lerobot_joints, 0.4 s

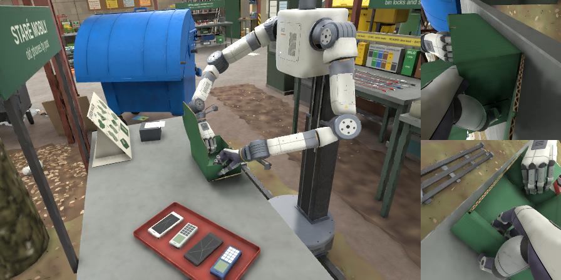R joints 60 27 -98 68 107 -45 -74, 506 -79 829, 1 -6 -100, -15 99 -6, 34, tips 16 27 123, 21 74 125, 4 76 125, -13 72 122, -27 75 109. L joints 5 27 -26 85 77 -35 -125, 535 150 834, 77 -9 -64, 12 99 1, 0, tips 17 -36 125, 22 -49 125, 5 -48 125, -12 -48 121, -27 -49 110. Torso joints 851. Base. Camera 866 1116 1499, -26 -85 -45, -94 32 -6
{"right_j1.pos": 59.6, "right_j2.pos": 26.8, "right_j3.pos": -97.6, "right_j4.pos": 68.0, "right_j5.pos": 107.5, "right_j6.pos": -44.9, "right_j7.pos": -73.6, "right_grip.pos": 35, "right_thumb_x.pos": 15.8, "right_thumb_y.pos": 26.6, "right_thumb_z.pos": 123.4, "right_index_x.pos": 20.8, "right_index_y.pos": 74.5, "right_index_z.pos": 124.6, "right_middle_x.pos": 4.2, "right_middle_y.pos": 76.4, "right_middle_z.pos": 124.6, "right_ring_x.pos": -12.8, "right_ring_y.pos": 72.0, "right_ring_z.pos": 121.7, "right_little_x.pos": -27.5, "right_little_y.pos": 74.7, "right_little_z.pos": 109.4, "left_j1.pos": 5.3, "left_j2.pos": 27.1, "left_j3.pos": -25.8, "left_j4.pos": 85.1, "left_j5.pos": 77.3, "left_j6.pos": -34.6, "left_j7.pos": -125.2, "left_grip.pos": 0, "left_thumb_x.pos": 16.5, "left_thumb_y.pos": -36.3, "left_thumb_z.pos": 124.6, "left_index_x.pos": 22.3, "left_index_y.pos": -48.9, "left_index_z.pos": 125.2, "left_middle_x.pos": 4.9, "left_middle_y.pos": -48.2, "left_middle_z.pos": 124.9, "left_ring_x.pos": -11.8, "left_ring_y.pos": -47.6, "left_ring_z.pos": 121.0, "left_little_x.pos": -27.2, "left_little_y.pos": -49.3, "left_little_z.pos": 109.6, "t1.pos": 850.6, "forward.pos": 0.0, "left.pos": 0.0, "turn_left.pos": 0.0}

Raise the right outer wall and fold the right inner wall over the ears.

{"right_j1.pos": 60.0, "right_j2.pos": 25.8, "right_j3.pos": -97.9, "right_j4.pos": 66.8, "right_j5.pos": 107.1, "right_j6.pos": -47.2, "right_j7.pos": -75.7, "right_grip.pos": 29, "right_thumb_x.pos": 15.8, "right_thumb_y.pos": 29.9, "right_thumb_z.pos": 123.2, "right_index_x.pos": 20.7, "right_index_y.pos": 69.8, "right_index_z.pos": 125.1, "right_middle_x.pos": 4.2, "right_middle_y.pos": 73.2, "right_middle_z.pos": 124.5, "right_ring_x.pos": -12.8, "right_ring_y.pos": 68.9, "right_ring_z.pos": 121.7, "right_little_x.pos": -27.3, "right_little_y.pos": 71.8, "right_little_z.pos": 109.4, "left_j1.pos": 4.8, "left_j2.pos": 26.6, "left_j3.pos": -25.2, "left_j4.pos": 83.4, "left_j5.pos": 81.7, "left_j6.pos": -34.1, "left_j7.pos": -132.1, "left_grip.pos": 0, "left_thumb_x.pos": 18.4, "left_thumb_y.pos": -62.4, "left_thumb_z.pos": 114.0, "left_index_x.pos": 18.8, "left_index_y.pos": -32.8, "left_index_z.pos": 118.2, "left_middle_x.pos": 4.8, "left_middle_y.pos": -42.8, "left_middle_z.pos": 121.6, "left_ring_x.pos": -11.7, "left_ring_y.pos": -46.6, "left_ring_z.pos": 120.6, "left_little_x.pos": -27.1, "left_little_y.pos": -49.2, "left_little_z.pos": 109.7, "t1.pos": 850.0, "forward.pos": 0.0, "left.pos": 0.0, "turn_left.pos": 0.0}
